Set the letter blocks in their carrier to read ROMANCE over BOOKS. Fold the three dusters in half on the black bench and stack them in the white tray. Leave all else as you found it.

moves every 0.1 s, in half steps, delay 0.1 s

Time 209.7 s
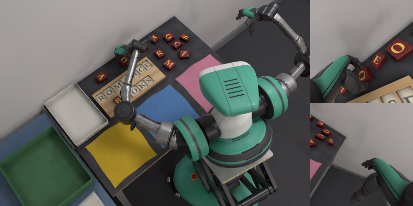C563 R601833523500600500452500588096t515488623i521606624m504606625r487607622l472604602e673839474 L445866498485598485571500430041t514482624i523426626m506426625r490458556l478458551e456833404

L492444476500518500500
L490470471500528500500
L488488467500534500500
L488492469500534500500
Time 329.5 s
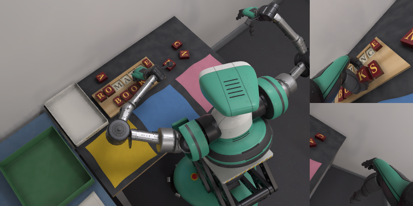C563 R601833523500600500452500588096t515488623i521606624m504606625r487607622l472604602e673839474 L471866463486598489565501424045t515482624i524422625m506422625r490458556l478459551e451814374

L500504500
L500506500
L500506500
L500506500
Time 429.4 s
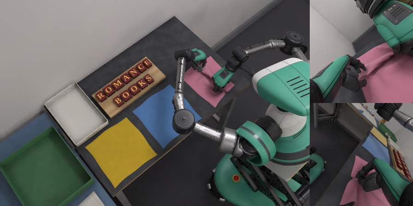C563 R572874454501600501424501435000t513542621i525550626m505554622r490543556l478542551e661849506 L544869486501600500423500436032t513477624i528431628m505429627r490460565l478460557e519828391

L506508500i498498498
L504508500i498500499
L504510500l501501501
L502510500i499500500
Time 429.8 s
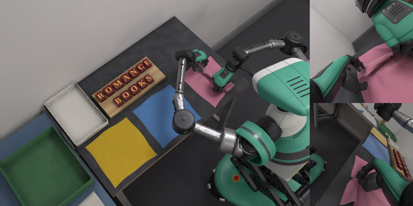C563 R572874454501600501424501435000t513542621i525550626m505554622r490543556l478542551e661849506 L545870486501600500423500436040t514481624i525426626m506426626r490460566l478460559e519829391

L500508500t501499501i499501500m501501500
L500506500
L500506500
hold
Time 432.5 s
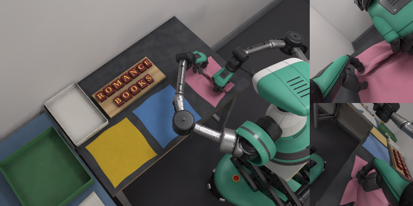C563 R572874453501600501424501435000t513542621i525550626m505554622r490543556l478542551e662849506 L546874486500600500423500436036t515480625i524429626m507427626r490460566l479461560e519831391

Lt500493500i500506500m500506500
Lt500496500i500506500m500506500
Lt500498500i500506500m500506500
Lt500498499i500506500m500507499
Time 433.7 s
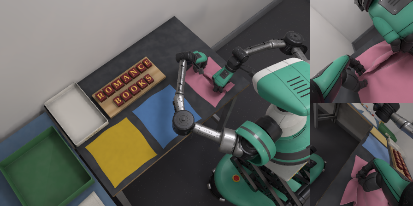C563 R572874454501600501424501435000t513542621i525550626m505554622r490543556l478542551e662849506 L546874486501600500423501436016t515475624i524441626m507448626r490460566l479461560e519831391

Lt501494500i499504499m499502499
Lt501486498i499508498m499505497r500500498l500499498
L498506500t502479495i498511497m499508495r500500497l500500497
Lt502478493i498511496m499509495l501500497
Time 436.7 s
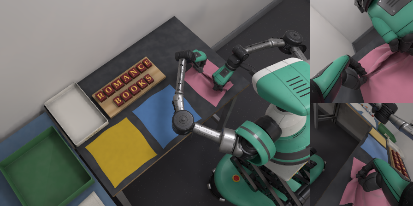C563 R572870453502600501424502435000t513542621i525550626m505554622r490543556l478542551e660846506 L545869486501600500423501436000t516467624i524453624m507454625r490457556l478458551e519829390

R494456494498500502500 L493458492496500504500
R491456491496500504500 L491458493496502504500
R489460491494500504500 L489458491496502504500e504472502
R487460489494500506500 L487458489494500506500
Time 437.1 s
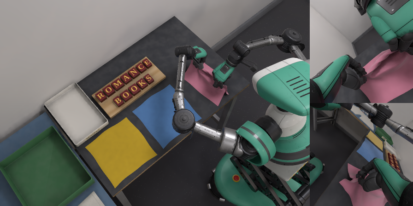C563 R570860452500600500424500435000t513542621i525550626m505554622r490543556l478542551e656843506 L544860484499600498423498437000t516467624i524453624m507454625r490457556l478458551e519825391

R487458489495500508500 L487458487493500509500
R487462489493500509500 L487462487493500509500
R487468489493500509500 L487468489493500509500
R487476489493500509500 L487476489493500509500
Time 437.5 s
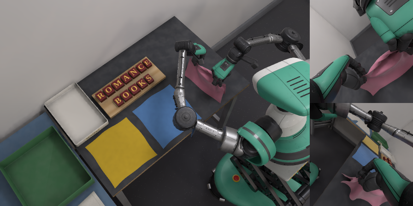C563 R567851450495600495424493435000t513542621i525550626m505554622r490543556l478542551e654841506 L540851481493600494423491437000t516467624i524453624m507454625r490457556l478458551e521819391

R491482491494500506500 L489482491494500506500
R494488494494500504500 L494490494496500504500
R496494496 L498494496496500504500
R498498498498502502500m500490495
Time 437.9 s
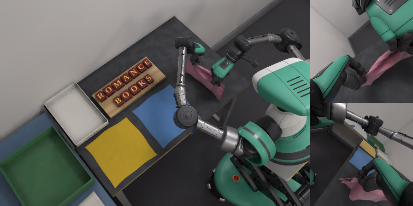C563 R565847448490599491425486436000t513542621i525550626m505554622r490543556l478542551e652841505 L538847479489599490423485438000t516467624i524453624m507454625r490457556l478458551e521816392

hold
hold
hold
hold
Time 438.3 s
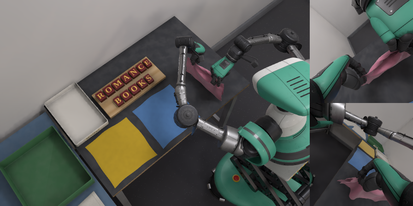C563 R564847447489599490424485436000t514542621i525550626m506554622r490543556l478542551e653841505 L538847479488599489424483438000t516467624i524453624m507454625r490457556l478458551e522816392

hold
hold
hold
hold
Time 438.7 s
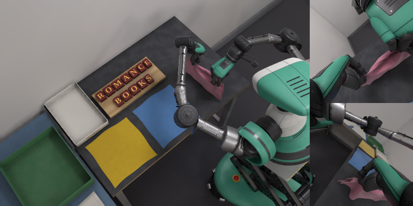C563 R564847447489599490424485436000t514542621i525550626m506554622r490543556l478542551e653841505 L538847479488599489424483438000t516467624i524453624m507454625r490457556l478458551e522816392

hold
hold
hold
R502506502498500502500 L502504502498500502500
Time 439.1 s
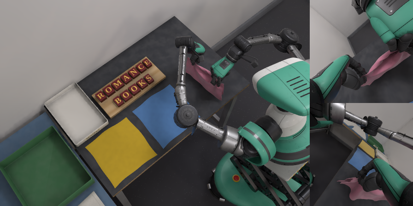C563 R564847447489599490424485437000t514542621i525550626m506554622r490543556l478542551e653841505 L538847479488599488424483438000t516467624i524453624m507454625r490457556l478458551e522816392

R506514504496500504500 L504512504496500504500
R511522509494500506500e530518506 L511520507495500508500
R513526511495500508500 L515524511493500509500
R517530513493500511500 L517528513493500511500e512492523
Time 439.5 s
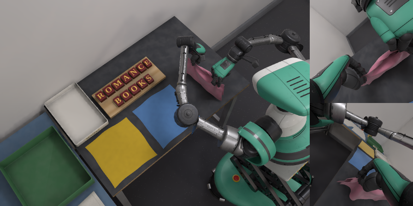C563 R565850448486598488425481437000t514542621i525550626m506554622r490543556l478542551e656844506 L538849480484598486424479438000t516467624i524453624m507454625r490457556l478458551e522816394

R519530515493500511500 L517530515493500511500
R519530517493500509500 L521528515493500511500
R519530519493500509500 L521530517493500509500
R521530519493500509500 L519528519493500509500
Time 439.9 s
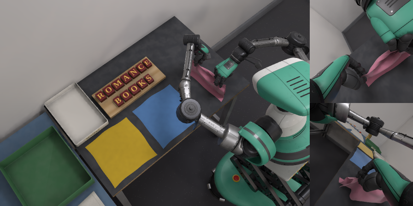C563 R569856451479596482427472438000t514542621i525550626m506554622r490543556l478542551e666851506 L542856483477595480426470440000t516466624i524453624m507454625r490457556l478458551e525815399

R521530519493500509500 L521528519493500509500
R523528518493500509500 L523526516495500508500
R523526518494500506500 L523526516495500508500
R523524518494500506500 L523524518495500508500
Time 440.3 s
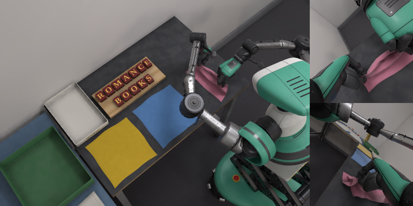C563 R573862455472593476429464440000t514542621i525550626m506554622r490543556l478542551e678856504 L546862486471592475428462441000t516466624i524453624m507454625r490457556l478458551e529816405

R523524520494500506500 L525522520494502506500
R526522522494500506500 L525520520494502506500
R525522520494500506500 L525520520494500506500
R523520518496500504500 L523518518496500506500e526496528
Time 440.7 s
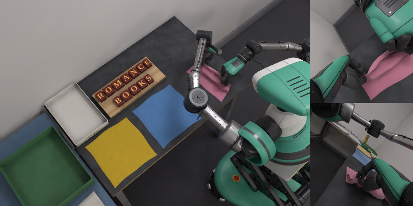C563 R578867459468590472431457442000t514542621i525550626m506554622r490543556l478542551e688859502 L551867491466590471430455444000t516466624i524453624m507454625r490457556l478458551e534817412

R519516517496500504500e533494492 L521516515498500506500
R515510513e528494494 L515510511498500504500
R511508507498500502500 L511506509498500502500
R506506504 L506506506
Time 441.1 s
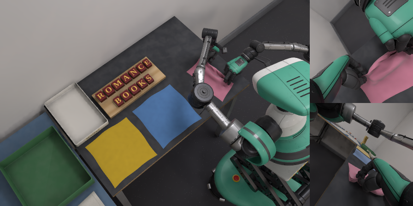C563 R582871462464588470433453443000t514542621i525550626m506554622r490543556l478542551e696858500 L556870494463587469432451445000t516466624i524453624m508454625r490457556l478458551e539817417

R504502504
R502502502 L502500500
hold
hold
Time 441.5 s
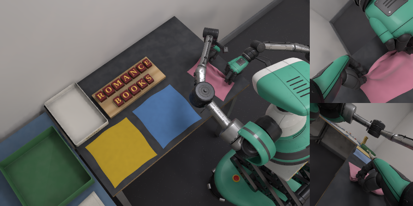C563 R583872463464588469433452443000t514542621i525550626m506554622r490543556l478542551e697859499 L557871495462587468432451445000t516466624i524453624m508454625r490457556l478458551e540818418

L500500500
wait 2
Ri493481491 Li497506498m497509495
Rt504515494i496491496m499498499r500499502l500499501 Lt500489496i499498500m499500498r500501502l500501501
Rt502493501i500511501m500512502r500498507l501499503 Lt499504500i501484502m500484501r500501503l501502505
Rt502477503i500524500m500522503r500498506l501498507 Lt499516500i501477501m500473500r500502508l500501506
Rt502472503i501525499m500522502l500499505 Lt499520501i501475500r500501505l501502507
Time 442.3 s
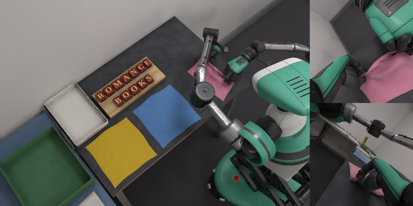C563 R583872463464588469433453443001t514541621i524555626m506560623r490541560l478541553e697859499 L557871495462587468432451445006t516466623i524444625m508446625r490458558l478460553e540818418

Ri499519499m500513501r500500502l500499503 Lt499514501i499483500m498483500
Rt500492500i499507499m500504500r500500502l500500502 Lr500500502
Rt500493500r500500502 Lt500501500m499496500r500500502l500500501
Rr500500502l500500502 Li500499500r500500502
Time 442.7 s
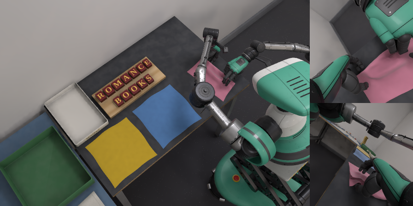C563 R583871463464588469433453443042t515520624i524577625m506577625r490541563l478539558e697859499 L557871495462587468432451445044t515483624i523424626m506424625r490459564l479461559e540818418

Rt500493501r500500502 Lr500500502
Rt500492501
Rl501500501 Lr500501501
R502500500t500491501 Li501498500
R506496504 L504494504
R511492509t500491501 L511488507
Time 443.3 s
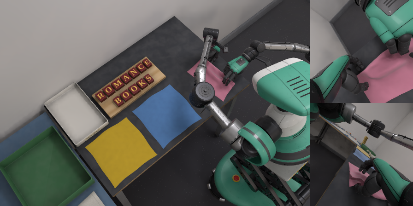C563 R583871463464588469433453443044t515518624i524577625m506577625r490541566l479539560e697859499 L557871495462587468432451445045t515483624i524424625m506423625r490460566l478461559e540818418

R517484513502500498500 L517482513502500498500
R519478515504500496500 L519476517504500496500i499501500
R515474511506500494500t500503500 L515474511506500494500
R508472505507500491500t500505499 L506474506507500491500
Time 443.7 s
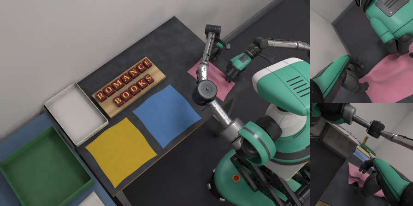C563 R587868466466589471432455442051t515511625i524577625m506577625r490541566l479539560e699856499 L560867498464588470431453444045t515483624i524423626m506423625r490460566l478461559e543817420

R502474502509500489500t500506499 L502474502509500489500
R500476500509500487500 L500474500511500487500
R500476498509500487500t500501500 L500476500509500487500
R500476498509500489500 L500478500509500489500
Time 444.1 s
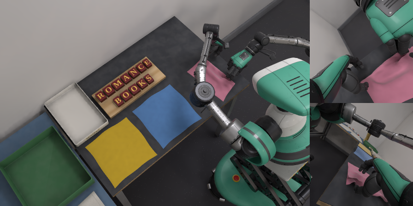C563 R588863467474594477428465440045t515517624i524577625m506577625r490541566l479539560e696853501 L561862499472593476428463441045t515483624i523423626m506423625r490460566l478461559e540816418

R500478500509500491500 L500480500509500489500
R500482500507500491500 L500482498507500491500
R500486498506500494500 L502488498504500494500
R500490498504500496500 L500490500504498494500
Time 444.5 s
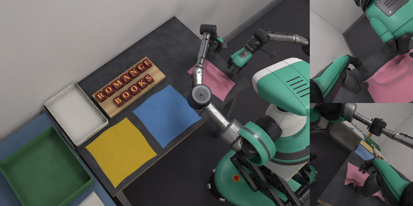C563 R588858467480597483426474438046t515516624i524577625m506577625r490541566l479539560e691850504 L561858499478596482425472440045t515483624i523423626m506423625r490460566l478461559e537817415

R502492500 L500494500
R500496500502500498500 L500496500
R500498500
hold
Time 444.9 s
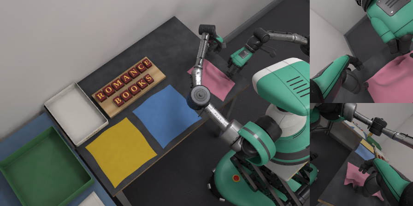C563 R588857467482597485426477437046t515516624i524577625m506577625r490541566l479539560e689849504 L561857499481597483425474439045t515483624i523423626m506423625r490460566l478461559e536817414

hold
B500503500
B500511500
B500523499
B500534499
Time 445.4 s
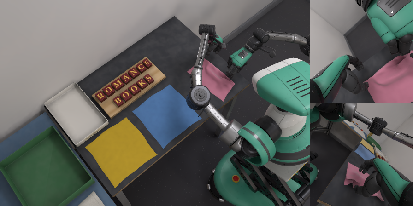C563 R587857467482597485426476438046t515516624i524577625m506577625r490541566l479539560e688849503 L561857498480596482425474439045t515483624i523423626m506423625r490460566l478461559e535817413

B501545499
B501553499
B501559498
B500563498
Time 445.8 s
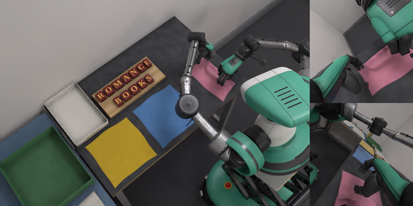C563 R573857455482597485425477438046t515516624i524577625m506577625r490541566l479539560e674849491 L546857486480597483425474439045t515483624i523423626m506423625r490460566l478461559e521817402

B500565498
B501564499
B501561499
B501556499
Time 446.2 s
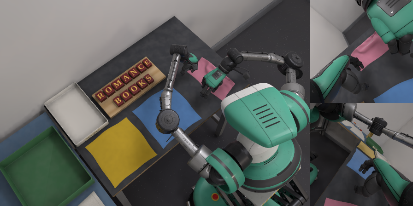C563 R552857437482597485425477438046t515516624i524577625m506577625r490541566l479539560e653849474 L525856469481597483425474439045t515483624i523423626m506423625r490460566l478461559e500817385

B500548499
B500537499
B500526499
B500515500
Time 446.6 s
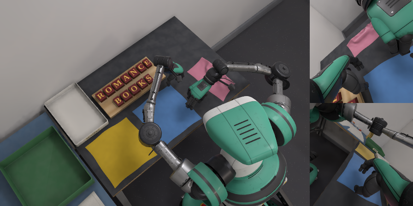C563 R535857424482597485425477438046t515516624i524577625m506577625r490541566l479539560e637849460 L509857456481597483425475439045t515483624i523423626m506423625r490460566l478461559e483817372

hold
hold
hold
hold
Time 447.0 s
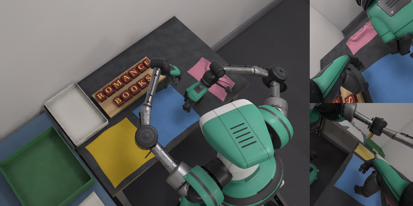C563 R533857422482597485425477438046t515516624i524577625m506577625r490541566l479539560e634849458 L507857454481597483425474440045t515483624i523423626m506423625r490460566l478461559e480817369

hold
hold
hold
R493502492502500498500t500497500i500504500m500503500 L494502494502500498500t500503500i500497500m500497500
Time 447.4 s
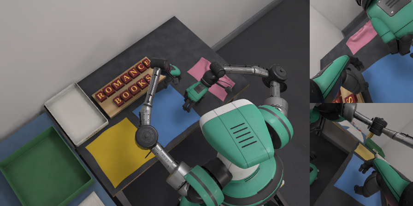C563 R533857422482597485425477438046t515516624i524577625m506577625r490541566l479539560e634849458 L506857454481597483425474440045t515483624i523423626m506423625r490460566l478461559e480817369

R485506483504500496500t500493500i500508500m500507500 L483506485506500494500t500508500i500492500m500493500
R474510474507500491500 L470508478507500491500t500507500
R466512466509500489500 L464510472509500489500
R463512462509498489500 L460514471511500487500
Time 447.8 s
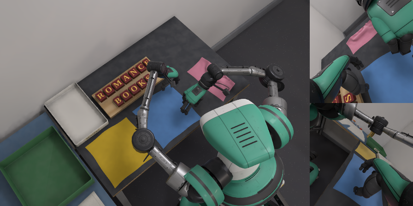C563 R530859419486598488424481438057t515511624i524583625m506583625r490541566l479539560e629850459 L503858451484598486424479439057t515489624i523417626m506417625r490460566l478461559e476819365

R461512461509498487500 L458514469511498485500
R461514461509500487500 L460514469511498485500e464522446
R461516461509500489500 L460516469511500487500
R465520462509498491500 L462520473509500489500
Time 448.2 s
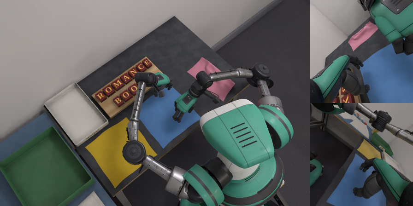C563 R522862411495600495423493436060t515510624i524584625m506584625r490541566l479539560e613849460 L495861445494600495423492437059t515490624i523415626m506416625r490460566l478461559e467824354

R470524466507498491500 L466524476505500492500
R478530477 L475532482502500494500
R487532487 L485534491
R494528494 L494526496500500500500
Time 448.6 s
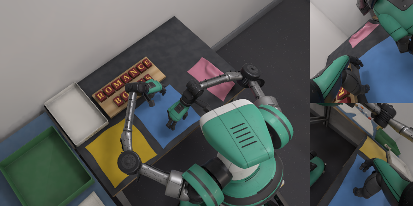C563 R516868405502600501424502435060t515510624i524584625m506584625r490541566l479539560e602849459 L488867440501600499423500437059t515490624i523415626m506416625r490460566l478461559e463830346

R498520496 L498518498
R500512498 L500512498
R500508500 L500508500
hold
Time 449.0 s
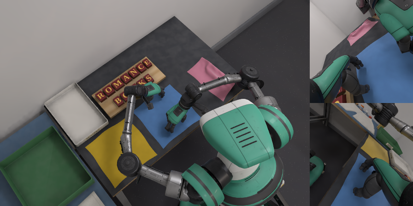C563 R515872404501600500424501435060t515510624i524584625m506584625r490541566l479539560e602851458 L487871440501600499423500437059t515490624i523415626m506416625r490460566l478461559e463832345

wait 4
L500498498
hold
hold
hold
R500502500 L502502498
R500508502 L502508498
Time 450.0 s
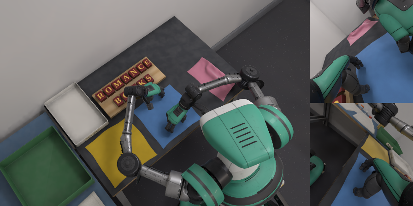C563 R514873404501600500424501435060t515510624i524584625m506584625r490541566l479539560e602851458 L487872440501600499423500437059t515490624i523415626m506416625r490460566l478461559e463832345

R500512502 L502510498
R500510502 L502508498
R502508500 L500506498
R502508500 L500508500
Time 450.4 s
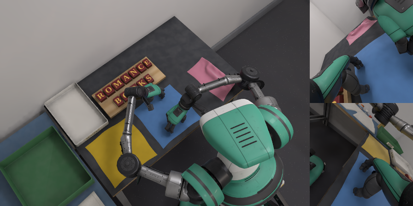C563 R514875404501600500424501435060t515510624i524584625m506584625r490541566l479539560e602852458 L487874439501600499423500437059t515490624i523415626m506416625r490460566l478461559e462833344

L500508500
R500508500 L500508500
L500510500m500499500
Rt500499501
hold
